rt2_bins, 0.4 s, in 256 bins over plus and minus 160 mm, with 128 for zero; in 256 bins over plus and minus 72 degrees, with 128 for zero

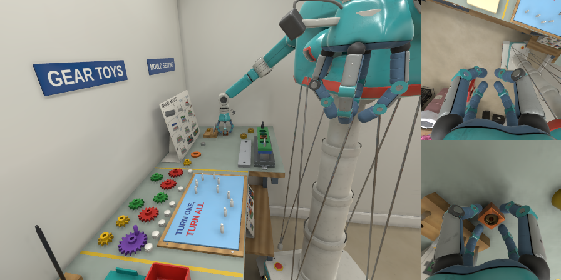R 362 -584 24, -1 0 -100, 13 99 0, 45, tips 0 -29 123, 29 0 123, 0 29 123, -29 0 123. L 314 414 398, 1 0 -100, 72 -70 0, 21, tips 0 18 123, 18 0 123, 0 -17 123, -17 0 123. Base. Camera 510 667 477, -3 -93 -37, -100 6 -7

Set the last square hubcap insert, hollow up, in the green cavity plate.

0 128 128 128 128 128 128 188 128 133 128 124 128 128 128 124 128 131 128 127 128 128 128 128 128 128 211 128 128 128 128 128 128 128 128 128 128 128 128 128 128 128
